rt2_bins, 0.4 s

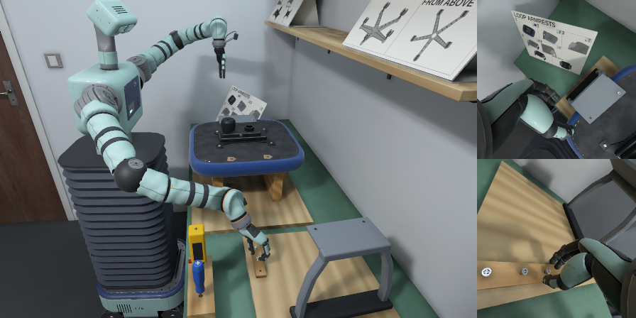R 552 -479 53, 0 0 -100, 82 -58 0, 21, tips 12 23 105, 20 56 105, 5 56 106. L 440 268 452, 6 -68 -73, 7 -73 68, 52, tips 12 -7 104, 18 -72 105, 3 -71 105. Base. Camera 472 -1149 767, 3 88 -48, 100 -3 0

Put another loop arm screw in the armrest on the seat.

0 128 128 119 128 128 128 189 128 128 128 128 128 128 128 128 128 128 128 128 128 128 128 92 128 128 128 128 128 128 128 128 128 128 128 128
